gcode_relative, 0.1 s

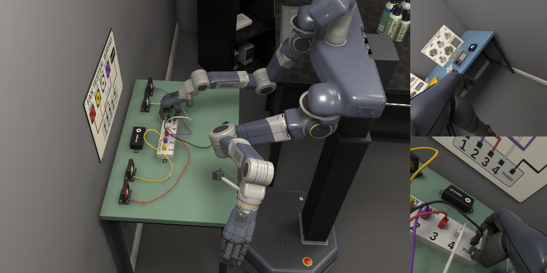R 599 -114 54, 9 7 -99, 100 -3 9, 16, tips 15 26 123, 15 69 125, 7 45 66, -10 42 58, -22 41 53. L 327 557 256, 0 -1 -100, -37 -93 1, 96, tips 15 12 123, 21 -106 124, 4 -106 125, -13 -107 122, -28 -104 102. Base. Camera 367 1136 1358, 4 -66 -75, -100 -7 0

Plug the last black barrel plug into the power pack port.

T1 G91 G1 X0.0 Y0.0 Z0.0 A0.0 B0.0 C0.0 S16.5
T1 M100 (middle) 0.0 1.0 1.2
T1 M100 (ring) 0.1 -1.0 1.0
T1 M100 (little) 0.2 -1.0 0.4
